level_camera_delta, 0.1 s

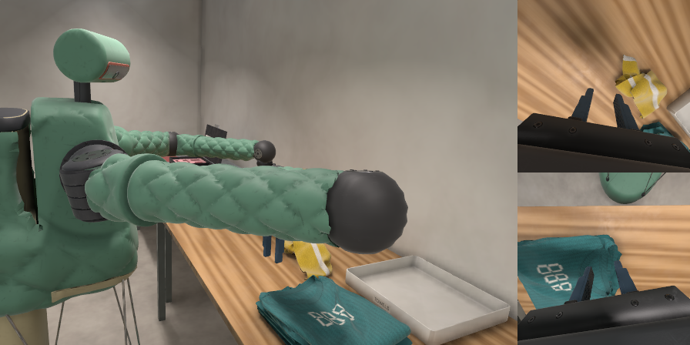R 60 463 989, 1 100 -1, -62 1 79, 38. L 65 467 1457, 15 99 -3, 84 -14 -53, 38. Base. Camera 644, 1 23 97, 100 -5 0

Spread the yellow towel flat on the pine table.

R506501509499487499503 L494507481495490487501 B500500500
